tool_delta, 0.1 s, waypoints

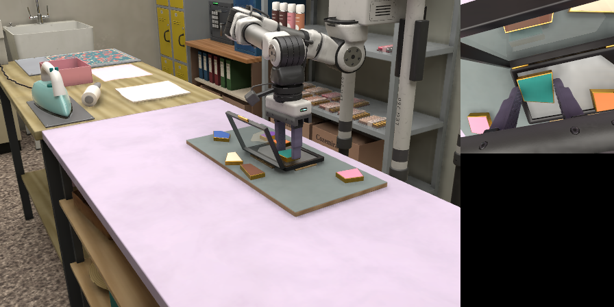R 120 420 1066, 2 100 -3, -50 4 86, 48. Camera 468, -1 37 93, 100 3 0

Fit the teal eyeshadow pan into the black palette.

R500500506500500500497
